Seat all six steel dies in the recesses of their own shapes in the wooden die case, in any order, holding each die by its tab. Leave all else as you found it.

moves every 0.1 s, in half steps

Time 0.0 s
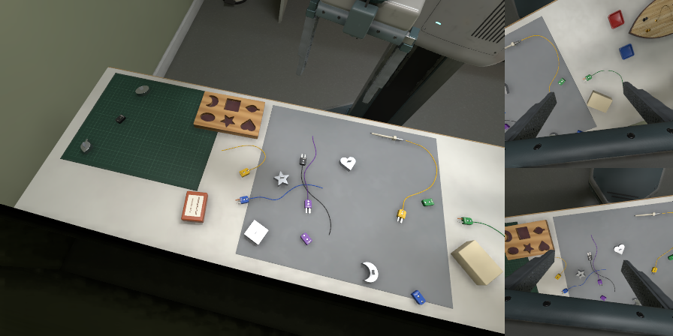C566 R541590336500600500587500450128e487557390 L633599281500600500587500451128e707567260

R501498502500500500460 L501498502
R507504488500498500460e503494491
R513514465500496500460e508476483
R524530432500490500460e518464461
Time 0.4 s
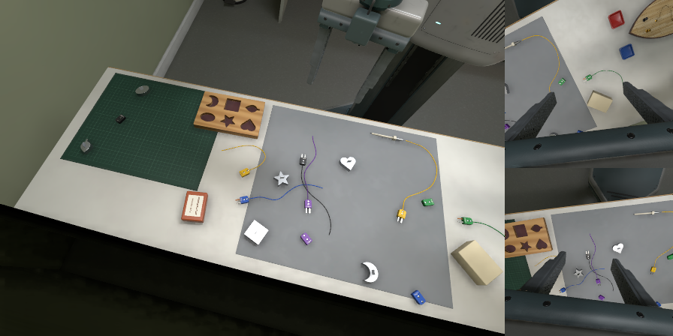C566 R543592333500600500587500452071e487555389 L633599281500600500587500451128e707567260

R530542404500486500460e527452444
R536550383498482501480e538456424
R539554372498480501500e546476409
R540558367498480501500e555502396
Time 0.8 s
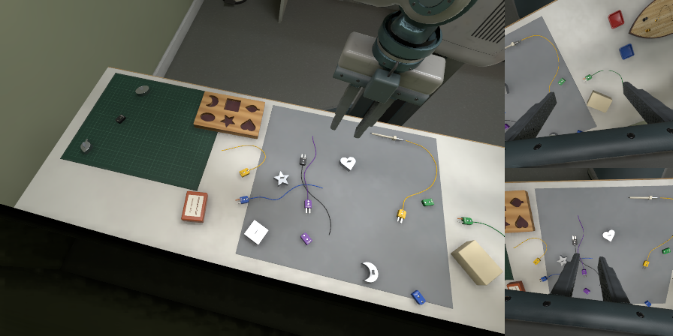C566 R548599316500600501591500459035e493548378 L633599281500600500587500451128e707567260

R542558367498478501500
R541560365496478501500
R542560367496478499500
R542560367496478499500
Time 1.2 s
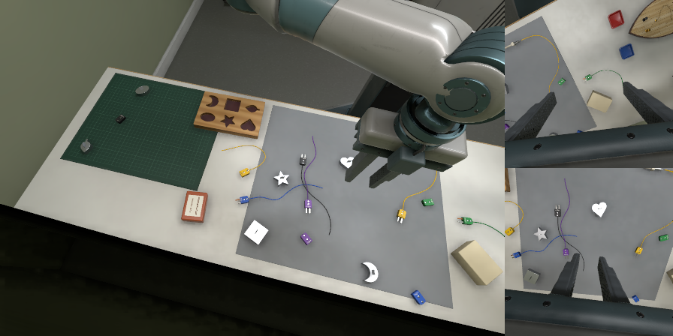C566 R555610290500600501596500473035e504552360 L633599281500600500587500451128e707567260

R544558366496480499500
R541560365496480501500
R541560365496480501500
R540558374498480501500
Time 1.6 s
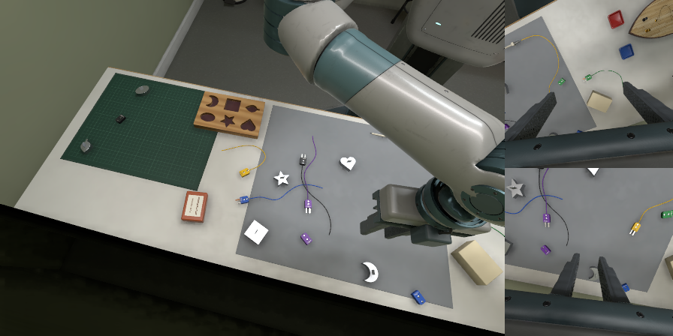C566 R562621267500600501599500484035e519558343 L633599281500600500587500451128e707567260

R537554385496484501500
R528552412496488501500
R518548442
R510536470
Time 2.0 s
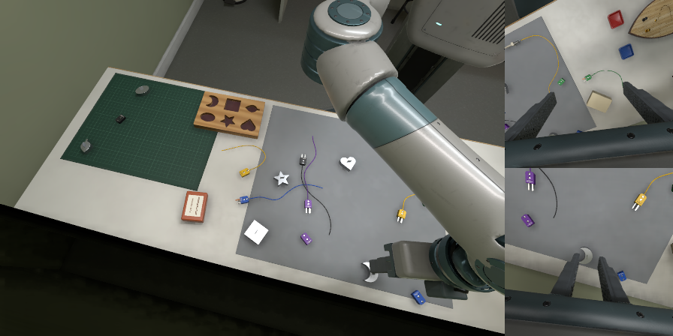C566 R567629253500600501600500491035e534563332 L634599281500600500587500451128e707567260

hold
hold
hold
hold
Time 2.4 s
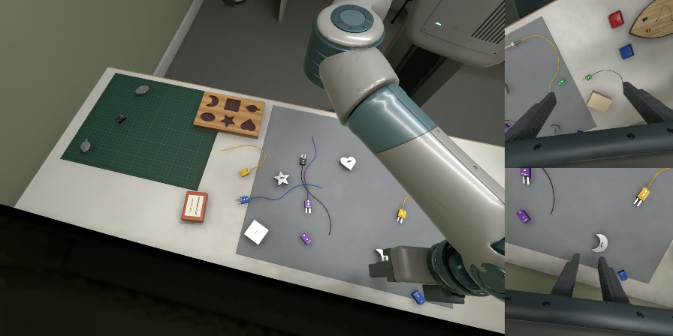C566 R567631252500600500600500491035e536564331 L634599281500600500587500450128e707567260

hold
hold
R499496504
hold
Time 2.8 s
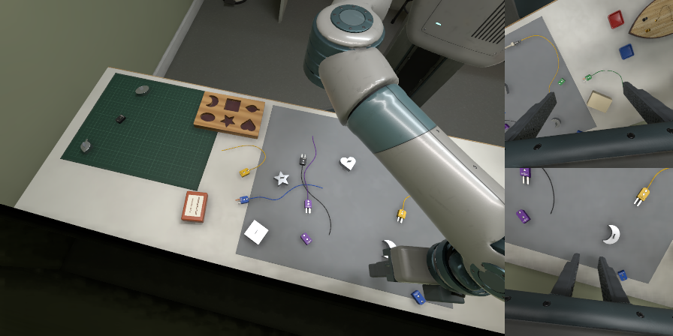C566 R567631252500600500600500491035e536564332 L634599281500600501587500451128e707567260

hold
hold
R501498504500502500500
R504498507500518500500
R510498512500538500500
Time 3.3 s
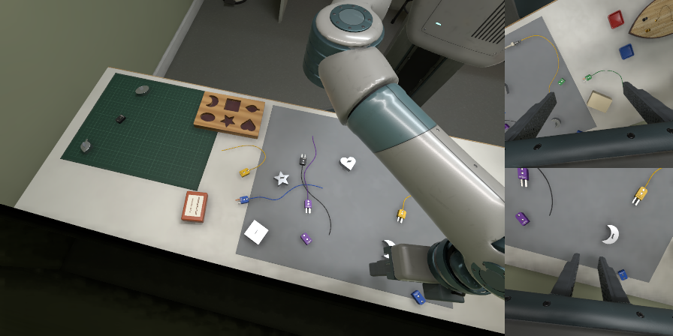C566 R568631252500600500599500486035e536564332 L634599281500600501587500451128e707567260

R510498514500566500500
R513498515500592500500
R513498515500608500500
R513498515500616500500
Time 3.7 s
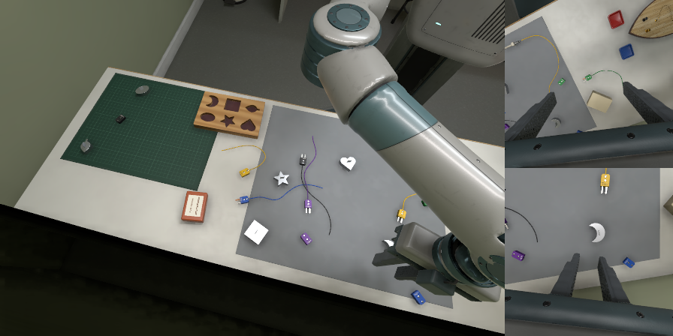C566 R570631254499600500578500438035e535564332 L634599281500600501587500451128e707567260

R513498515500618500500
R513498515499618498500
R513498515499618498500
R513496515500618500500
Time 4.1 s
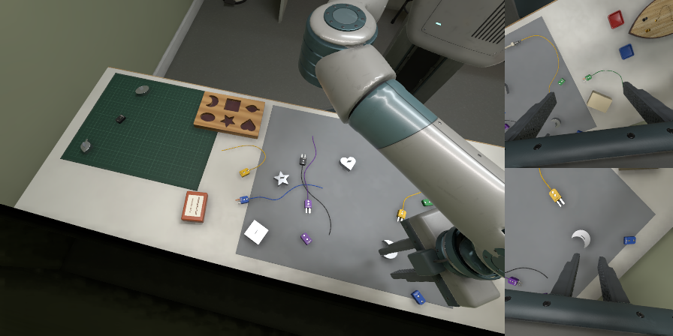C566 R572631257500600500521500402035e534565333 L634599281500600501587500451128e707567260

R513496515500618500500
R513498515500618500500
R513498515500618500500
R513498515499618498500
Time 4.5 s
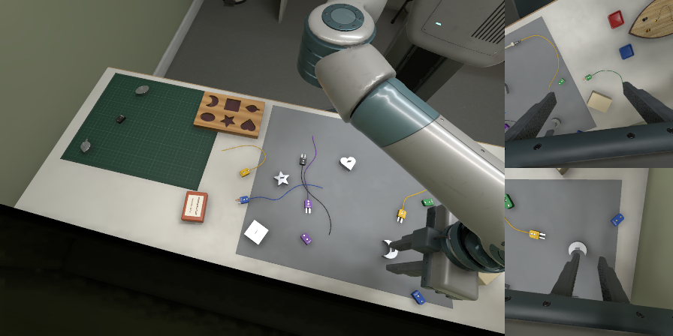C566 R574631259500600500454500411035e533565333 L634599281500600501587500451128e707567260

R513498515499618498500
R513498515500618500500
R515498514500618500500
R515498514500618500500
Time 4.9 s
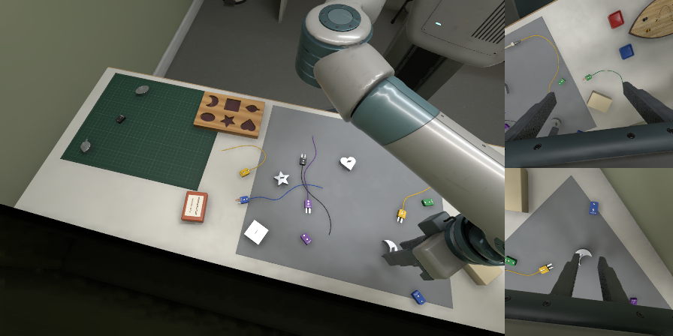C566 R576631260500600500411500454035e533565333 L634599281500600501587500451128e707567260

R515498514500616500500
R513498515500608500500
R513500515500584500500
R511500516500556500500
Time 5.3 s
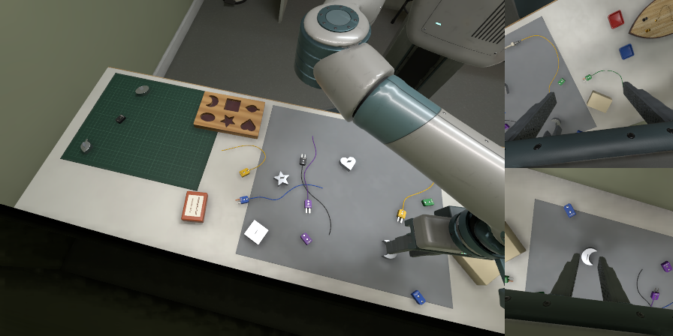C566 R579631263500600500402500518035e532566334 L634599281500600501587500451128e707567260

R507500510500530500500
hold
hold
hold
hold
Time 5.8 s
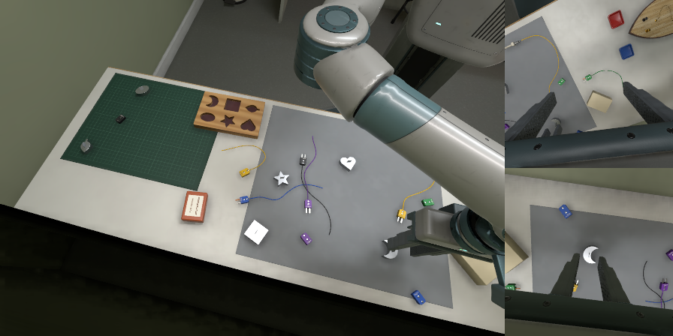C566 R580631263500600500404500527035e532566334 L634599281500600501587500451128e707567260

R499516502500498500500
R499534502
R499546502
R499542502
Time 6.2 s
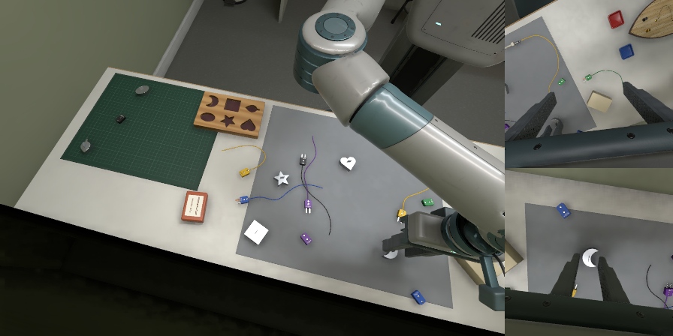C566 R580637263500600501404500526035e532569334 L634599281500600501587500451128e707567260

R499526502
hold
R499502502
R499498502498500501465
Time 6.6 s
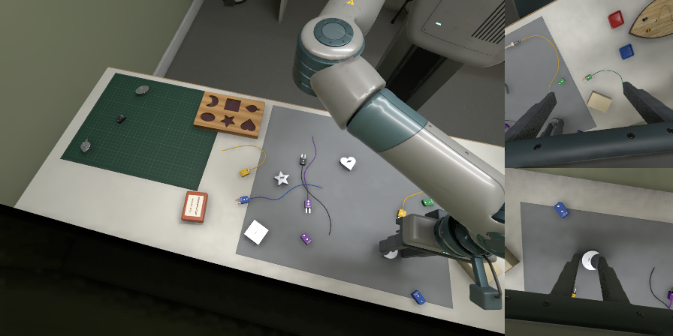C566 R580640263500600500404500526035e532571334 L634599281500600500587500451128e707567260

hold
hold
hold
R501496502
R501484504
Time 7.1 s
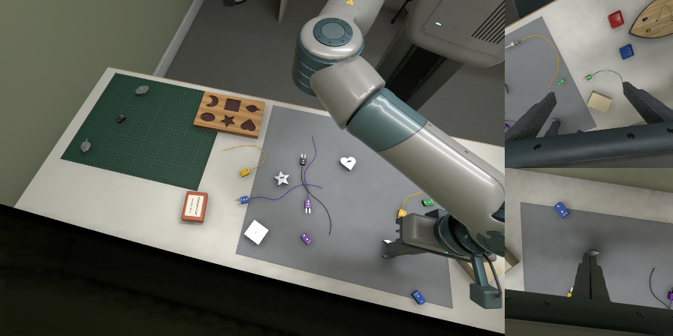C566 R580639263500600500404500526000e532571334 L634599281500600501587500451128e707567260

R501468504
R499452502
R499446502
R499458502
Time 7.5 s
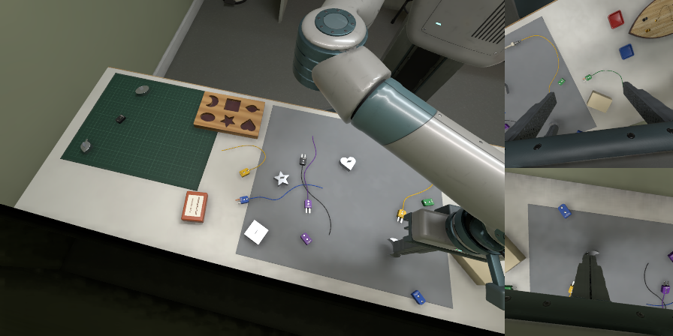C566 R580632263500600500404500526000e532567334 L634599281500600501587500451128e707567260

hold
hold
R501496502
hold
hold
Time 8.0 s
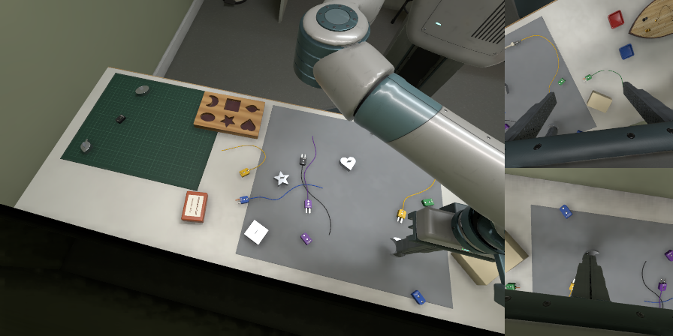C566 R580631263500600500404500526000e532566334 L634599281500600501587500451128e707567260

R486480517
R470468534
R441464561500498500500
R417474585
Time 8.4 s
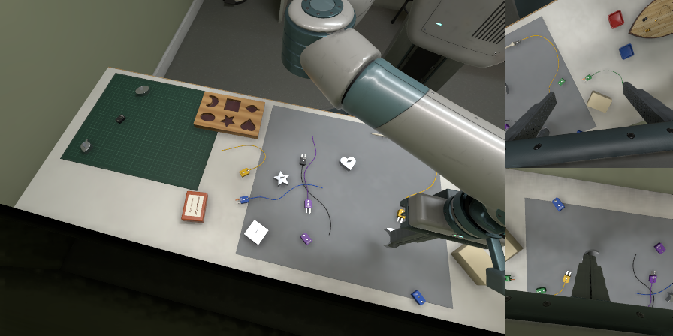C566 R574626269499600500403499526000e526564337 L634599281500600501587500450128e707567260

R399486603
R393494611501498498500
R392498613
R390498614502498499500
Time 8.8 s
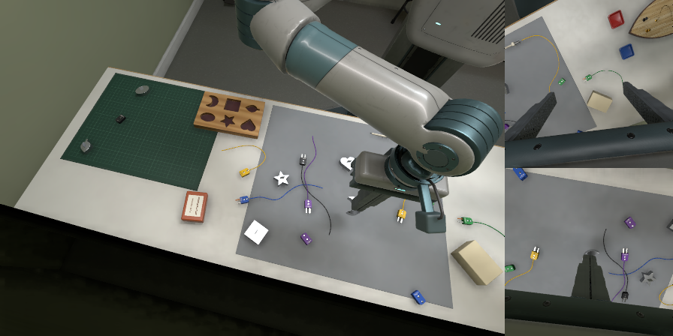C566 R556625287500600499403500525000e508564354 L633599281500600501587500451128e707567260

R390498614
R390498614502498499500
R390498614502498499500
R390498616
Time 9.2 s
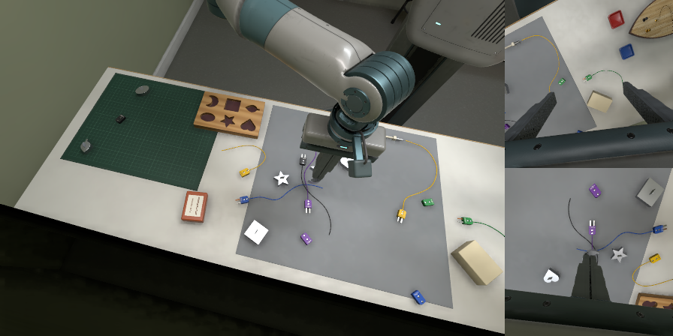C566 R537625306500600499403500524000e493565375 L633599281500600501587500451128e707567260

R392498615502498499500e442496636
R392498613
R392498613
R392498613502498501500
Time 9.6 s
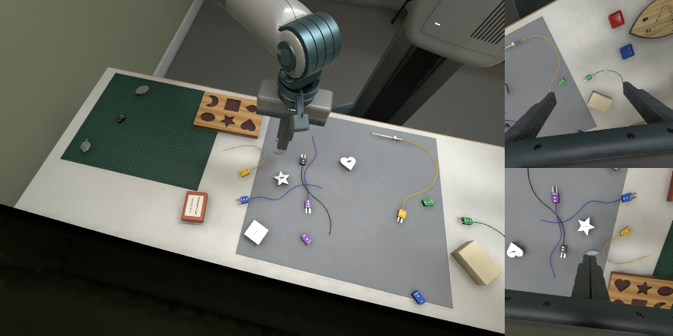C566 R518625325501600500403501523000e484564399 L633599281500600500587500451128e707567260

R392498613
R391498611501498502500
R391498611500498500500
R392498613e501494629
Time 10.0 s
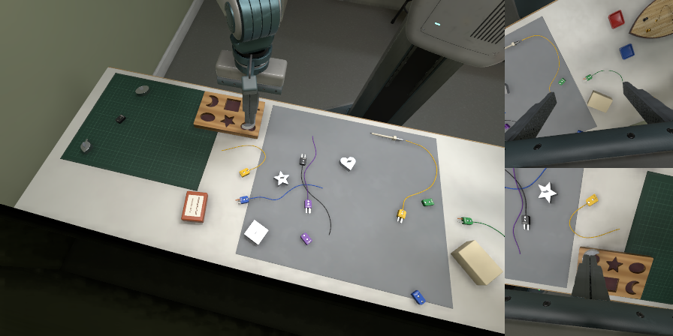C566 R499626343500600500402500522000e480565423 L633599281500600500587500451128e707567260

R392498613500498500500
R395500610
R403510602501498502500
R417520587
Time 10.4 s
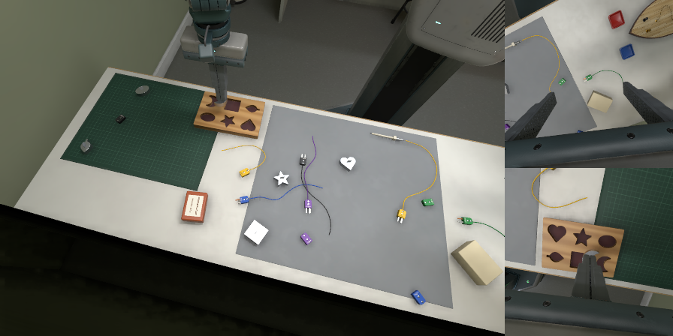C566 R483626359501600499402501521000e482564445 L633599282500600500587500450128e707567260

R445534560
R470540534
R491532511
hold
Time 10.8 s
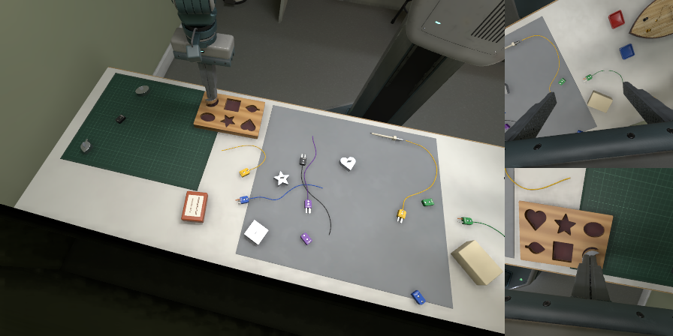C566 R476632367500600500402500520000e484565452 L633599282500600500587500451128e707567260

hold
hold
R502496501
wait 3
R504496499
hold
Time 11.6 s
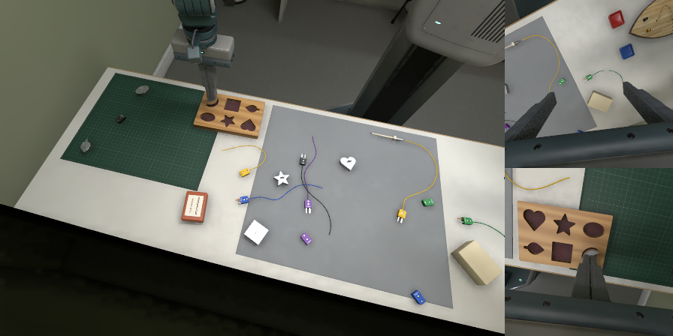C566 R476633367500600500402500520000e484565452 L633599281500600500587500451128e707567260

hold
R504498499
R504504499
R504508501
R505510503
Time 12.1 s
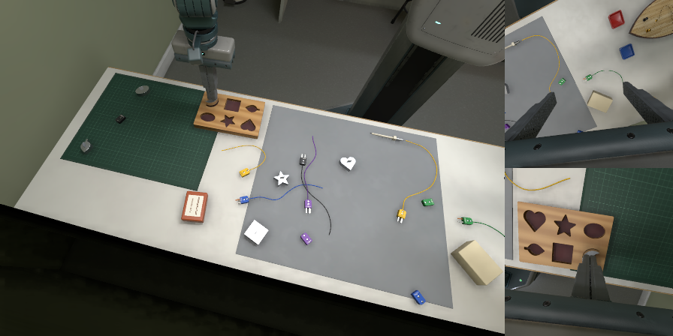C566 R476634366500600500402500520000e484566451 L633599281500600500587500451128e707567260

R503510503
R502512501
R502512501
R502508499
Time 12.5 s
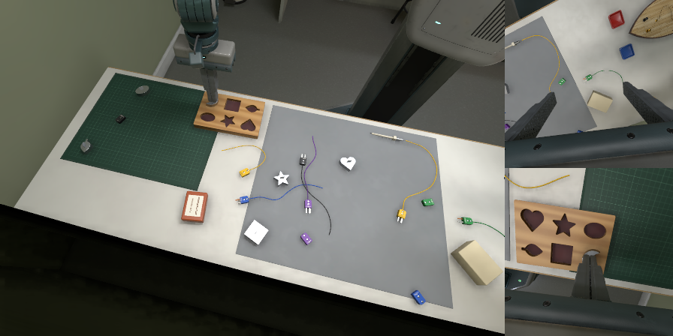C566 R476636367500600500402500520000e484566452 L633599282500600500587500451128e707567260

hold
hold
hold
R502498501500500500536
hold
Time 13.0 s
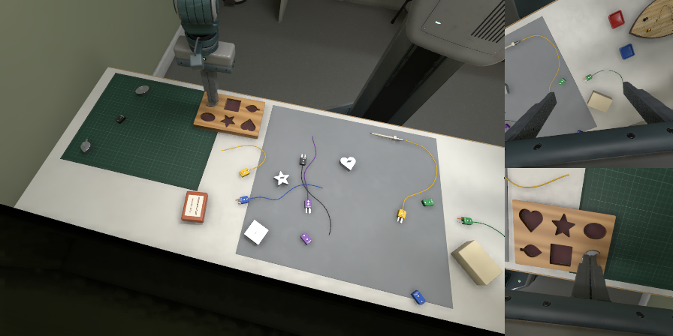C566 R476637367500600500402500520011e484566451 L633599282500600500587500451128e707567260

hold
hold
R500490500
R496466501500502500500
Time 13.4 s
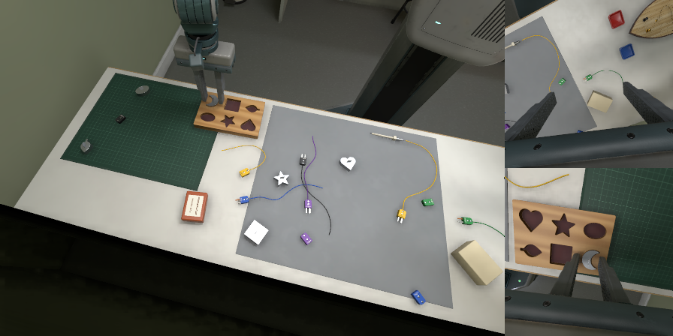C566 R476637367500600500402500520036e484566451 L633599281500600500587500451128e707567260

R478444504500508500500
R439442514500524500500
R399454526500544500500
R368472533500562500500e498490492
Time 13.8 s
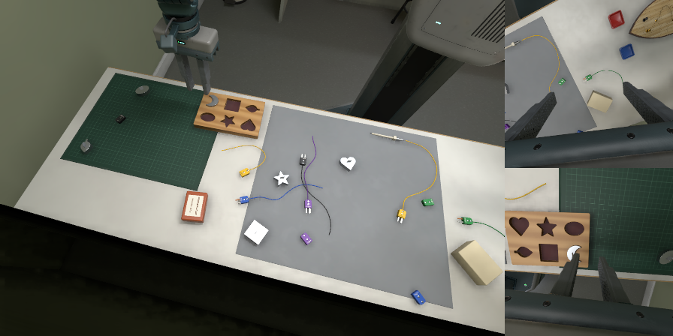C566 R465628369501600500407501536036e484565452 L633599281500600500587500451128e707567260

R354486535500574500500e495494483
R348494537501580502500e491496469
R350498536501580502500e490500459
R360500533501570504500e490502451
